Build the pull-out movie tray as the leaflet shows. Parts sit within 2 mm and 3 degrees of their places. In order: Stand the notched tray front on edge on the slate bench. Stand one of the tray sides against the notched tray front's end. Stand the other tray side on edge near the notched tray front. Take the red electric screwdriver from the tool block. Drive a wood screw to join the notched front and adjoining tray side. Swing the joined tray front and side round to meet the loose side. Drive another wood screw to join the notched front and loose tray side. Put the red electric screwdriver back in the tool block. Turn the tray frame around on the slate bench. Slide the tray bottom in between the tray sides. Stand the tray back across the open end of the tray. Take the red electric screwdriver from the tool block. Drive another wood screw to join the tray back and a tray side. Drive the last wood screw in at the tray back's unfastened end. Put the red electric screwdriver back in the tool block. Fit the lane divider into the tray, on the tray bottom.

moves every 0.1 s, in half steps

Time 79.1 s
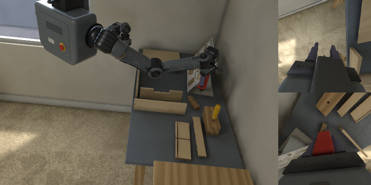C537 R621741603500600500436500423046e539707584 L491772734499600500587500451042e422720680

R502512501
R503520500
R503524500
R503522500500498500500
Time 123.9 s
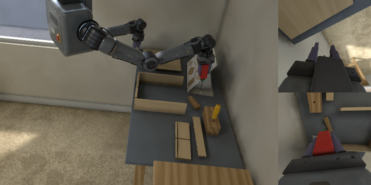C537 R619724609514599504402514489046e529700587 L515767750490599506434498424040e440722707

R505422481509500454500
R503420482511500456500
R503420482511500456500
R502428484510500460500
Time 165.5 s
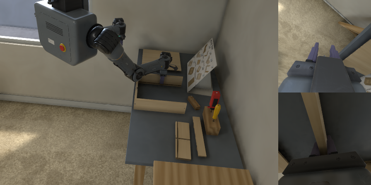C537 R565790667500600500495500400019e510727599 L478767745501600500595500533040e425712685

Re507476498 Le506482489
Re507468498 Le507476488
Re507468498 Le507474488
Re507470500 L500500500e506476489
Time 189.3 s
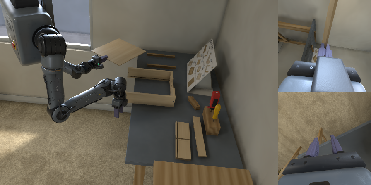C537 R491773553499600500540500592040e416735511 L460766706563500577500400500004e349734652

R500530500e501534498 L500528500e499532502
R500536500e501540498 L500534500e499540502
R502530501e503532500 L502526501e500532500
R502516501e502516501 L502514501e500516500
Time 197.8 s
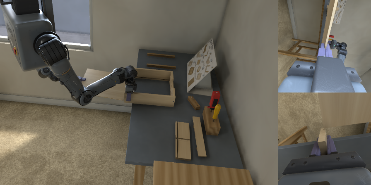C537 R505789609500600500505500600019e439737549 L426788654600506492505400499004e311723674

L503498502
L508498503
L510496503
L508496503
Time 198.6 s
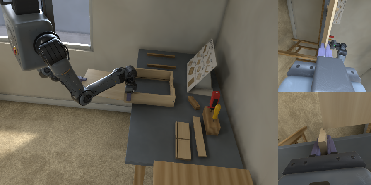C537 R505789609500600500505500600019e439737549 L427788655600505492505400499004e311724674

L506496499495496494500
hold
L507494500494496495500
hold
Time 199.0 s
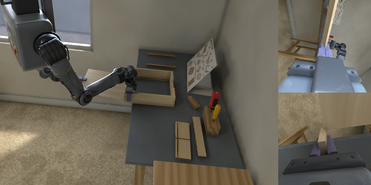C537 R505789609500600500505500600019e439737549 L428788655600505492505400501004e312724673

L505496504495498494500
L506500502
L506500499498496493500
L506500499499496494500
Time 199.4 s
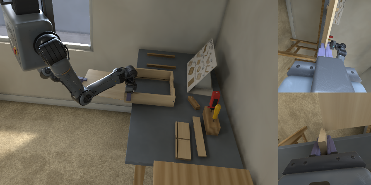C537 R505789610500600500505500600019e439737549 L429788655600504492504400501004e312725673

L504502501
L504502501501498496500
L504502498502496494500
L505502496
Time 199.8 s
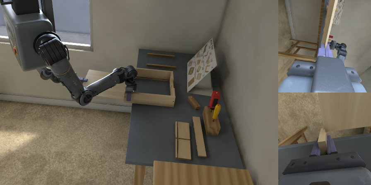C537 R505789610500600500505500600019e439737549 L429789654600503493503400500004e313726672

L506502495
L508502493
L507502490499498494500
L507502490499498494500
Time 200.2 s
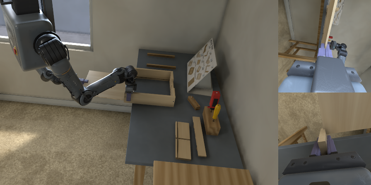C537 R505789610500600500505500600019e439737549 L431790653600501495501400500004e314728669

L507500490
L505500494499500494500
hold
hold
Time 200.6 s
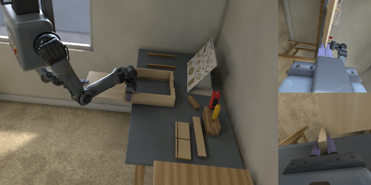C537 R505789609500600500505500600019e439738549 L432791652600500496500400500004e315729667

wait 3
L500496497
hold
L500496500
hold
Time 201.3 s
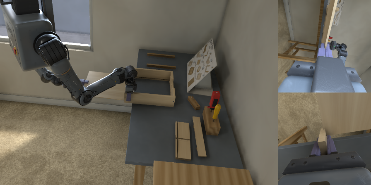C537 R505789609500600500505500600019e439737549 L432791652600501496501400500004e315729667

hold
L511498496
L522500494
L542500491499502494500
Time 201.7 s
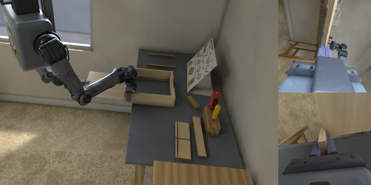C537 R505789609500600500505500600019e439737549 L434791651600500496500400500004e316730667

L557500491499502494500
L572498492499502494500e552522494
L578496494
L581496496499502494500
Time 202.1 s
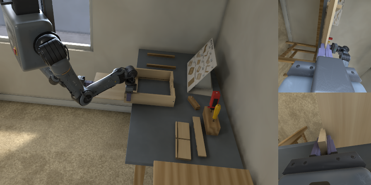C537 R505789609500600500505500600019e439738549 L446791650600500496500400500005e326735665

L581496496
L582494497
L581494496500500493500
L582494497
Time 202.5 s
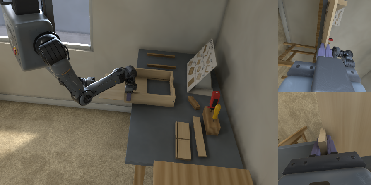C537 R505789609500600500505500600019e439738549 L466791649600499495499400500005e340739662

L581494496
L582492497
L581494496499500492500e581500476
L581494496
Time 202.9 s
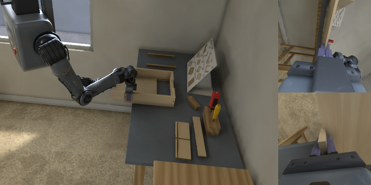C537 R505789609500600500505500600019e439738549 L483792648600499495499400500005e356740657

L581492496
L578492496
L570492498499500492500
L554492498
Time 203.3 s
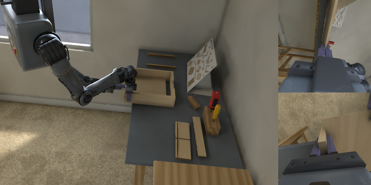C537 R505789609500600500505500600019e439738549 L498791647600499495499400500005e373739651

L534492498
L516492499
L504494501
hold
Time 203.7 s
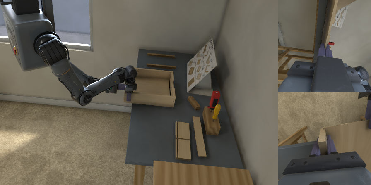C537 R505789609500600500505500600019e439738549 L505792647600498495498400500005e379737649

hold
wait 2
L502492501
L503492502
L509492502
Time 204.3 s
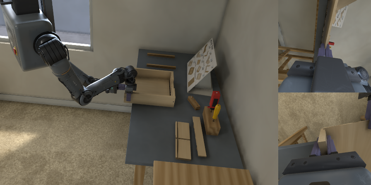C537 R505789609500600500505500600019e439738549 L505792647600498495498400500005e379737649

L512492501
L513492500
L513492500
L513492500
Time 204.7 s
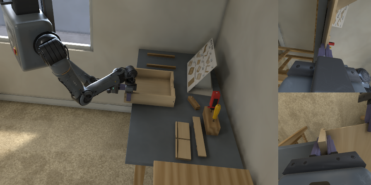C537 R505789609500600500505500600019e439738549 L507792647600498495498400500005e383736648

L513492500
L513492500
L513492500
L512492501
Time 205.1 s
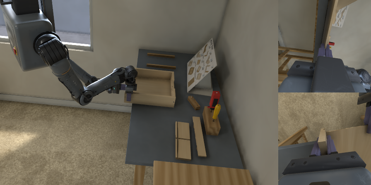C537 R506789609500600500506500600019e440737550 L509792647600498494498400500005e386735646

L512490501
hold
hold
L503498500500500497500
hold
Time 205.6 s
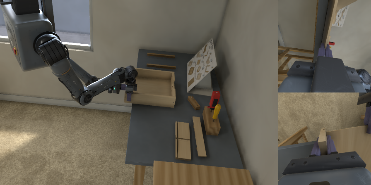C537 R506789609500600500506500600019e440737550 L509792647600498493498400500005e387734646

hold
hold
L501498498
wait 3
L500500500500500500511
hold
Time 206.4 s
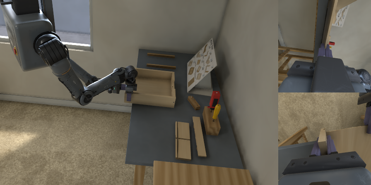C537 R506789609500600500506500600019e440737550 L509792647600499493499400500005e386735647

hold
hold
hold
hold
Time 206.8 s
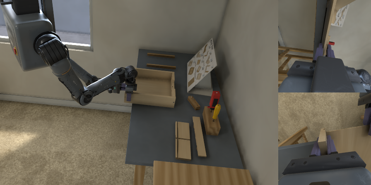C537 R506789609500600500506500600019e439737549 L510791647600498493498400500016e386734646

hold
L492500501500498500500
L483496502500496497500
L465498503500496497500
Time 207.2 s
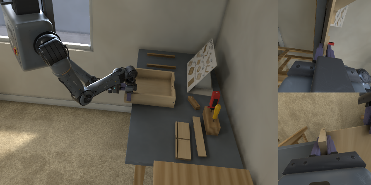C537 R506789609500600500506500600019e439737550 L508791647600497495497400500016e384735647

L448500503
R513498492 L449502504
R533498480 L464502501
R561500466 L486500499
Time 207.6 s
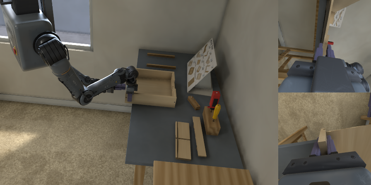C537 R508789608500600500504500600019e441737550 L498791648600497496497400500016e372739651

R580500458500502500500
R581500466
R569500482
R541500506
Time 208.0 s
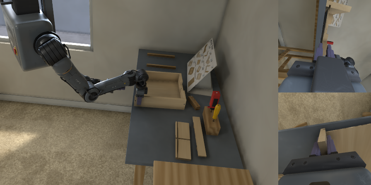C537 R524789602499600500503500600019e449732553 L498791648600497496497400500016e371739651

R515500526 L498500499
R498500536500504500500
R491500536
R491500526
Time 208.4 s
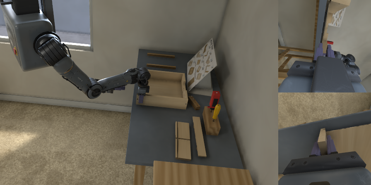C537 R526789607499600500507500600019e452730557 L498791647600497496497400500016e371739651

R495500514
hold
hold
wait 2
L500500503
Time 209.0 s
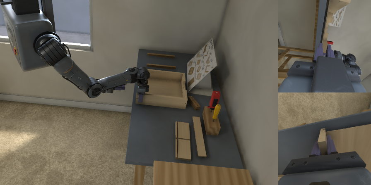C537 R525789608499600500507500600019e452729558 L498791647600497496497400500016e371739651

L500502503
L500502503
hold
hold
R496500505500496500521
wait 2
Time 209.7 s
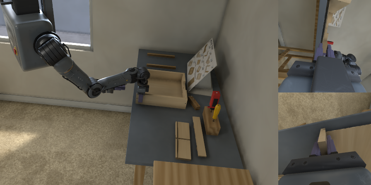C537 R525789608499600500507500600019e452729558 L498791648600497496497400500016e372739651

hold
hold
hold
R500498500 L500498500
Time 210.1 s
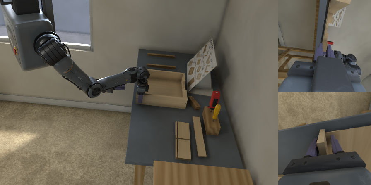C537 R525789609499600500506500600040e452729558 L498791648600497496497400500016e371739651

R501486498 L503484510
R500468500 L508464526
R500442503 L512440547
R502422501 L518416562e476484567
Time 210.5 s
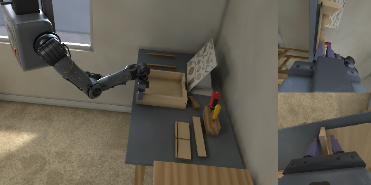C537 R525779609499600500506500600040e452729557 L500782655600497496497400500016e368739657

R511420506 L521406569e480476573
R523432513 L521404569e485474566
R549458522500500500500 L519406567e490474560
R573488533 L519410565e493472555
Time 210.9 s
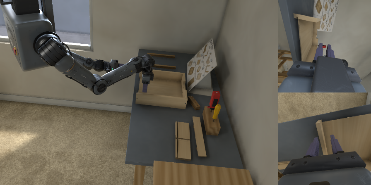C537 R533768612499600500506500600040e459724559 L504761670600497496497400500016e364733672

R569502535 L516428552e499476542
R549504525 L512452534e499484527
R524506511 L504476515e500492513
Le500496503
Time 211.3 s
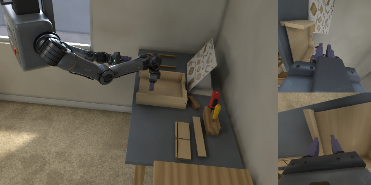C537 R542768617499600500506500600040e467712567 L506751676600497496497400500016e364729679

hold
R500500500
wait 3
L500500497
hold
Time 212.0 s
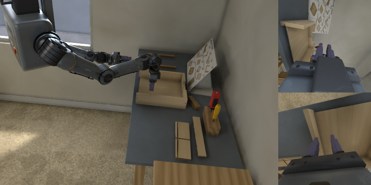C537 R542768617500600500506500600040e467712567 L506751676600497496497400500016e364729678

hold
hold
B501499499
B505491495
B511480488
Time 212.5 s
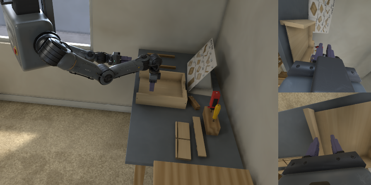C537 R542768617499600500506500600040e468712566 L506751676600497495497400500016e366729678

B517467481
B522457476
B526451472
B528448470
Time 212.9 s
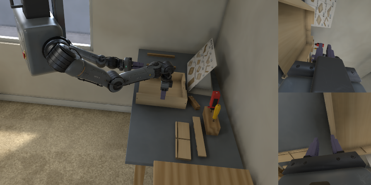C537 R563768593500600500513500599040e484712549 L532751654599497488497400501016e390729668

B527449470
B525452473
L497502500 B521459477
B516469482
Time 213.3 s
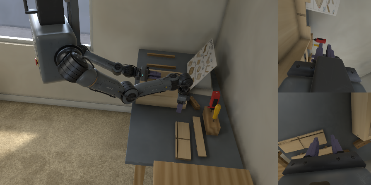C537 R585768564500600500522500598040e502712527 L559751628598497480497400501016e419729653

B510482488
hold
hold
hold
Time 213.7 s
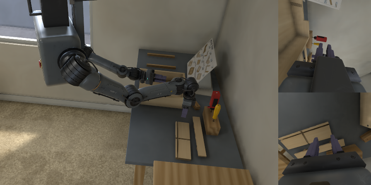C537 R588768557499600500524500597040e506712522 L564751622597497478497400501016e425729650

hold
hold
hold
hold
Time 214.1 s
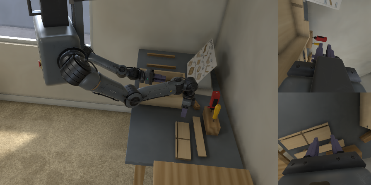C537 R588768557500600500524500597040e506712522 L564751622597497478497400501016e425729650

hold
hold
R500506490500484500540
R499512482500464500540
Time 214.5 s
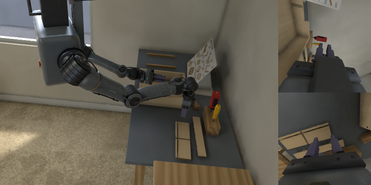C537 R588769557500600500519500598040e506713521 L564751622597497478497400501016e425729650

R499518469500446500540
R499522462500430500540
R500526457500424500540
R500526457500424500500
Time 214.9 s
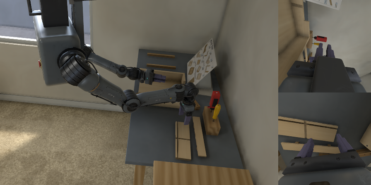C537 R588773549500600500470500595083e504717516 L564751622597497478497400501016e425729650

R499524459500424500500
R499524459502424501500
R500526457502424501500
R497526458500424500500
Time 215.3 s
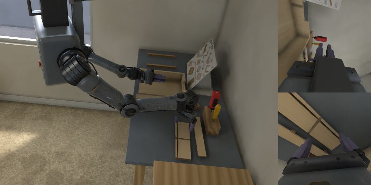C537 R588779540499600500422499562094e504719510 L564751622597497478497400501016e425729650

R497524458501426498500
R499522464501432498500
R501516473500450500500
R501510483500468500500
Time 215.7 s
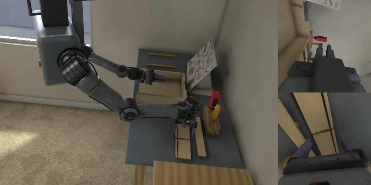C537 R588784532500600500402500517094e504720505 L564751622597497478497400501016e425729650

R500504493500486500500
hold
R500500500500500500500
hold
hold
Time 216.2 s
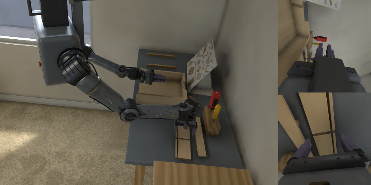C537 R588784531500600500401500511094e504720504 L564751622597497478497400501016e425729650

R500514500
R502528501
R502538501
R502538501
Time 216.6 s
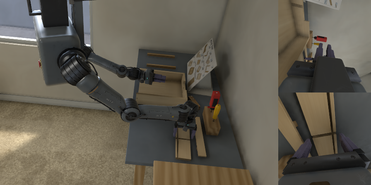C537 R588788531500600500401500511094e506719503 L564751622597497478497400501016e425729650

R500530500
R500520500
R500510500
hold
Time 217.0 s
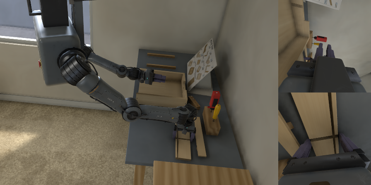C537 R588794531500600500401500511094e507718503 L564751622597497478497400501016e425729650

R500500500
R500500500500500500460
R500500500500500500460
R500500500500500500460
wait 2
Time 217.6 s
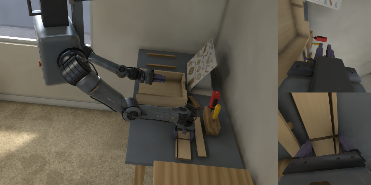C537 R588794531500600500401500511085e507718503 L564751622597497478497400501016e425729650

R500500500500500500460
R500500500500500500490
R500500500500500500490
R500500500500500500490
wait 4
R500484500 L488496499512500501526
R500466503 L474490498528502503500
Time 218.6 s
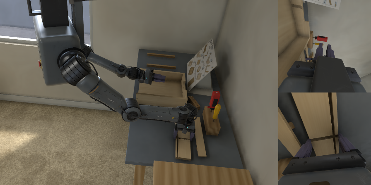C537 R588792531500600500401500511085e506719503 L562751621597499477498400494016e424729651

R502450514501498498500 L460484500543504503500
R503442530505496496500 L453480499555504504500
R502450554510492493500 L450480497559506505500
R498466576513488490500 L449480494559510505500e472454559
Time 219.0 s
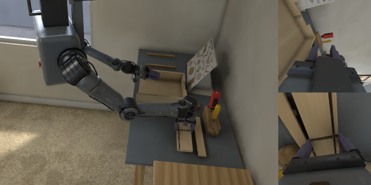C537 R588782540504600506400503506085e504720506 L552747621596512476500411455042e416723662

R492476587515484486500 L452480494559512505500
R488478589516484485500 L454482495560514503500
R480480583516482482500 L456484492560518503500
R474478578517482481500 L459486491559520505500
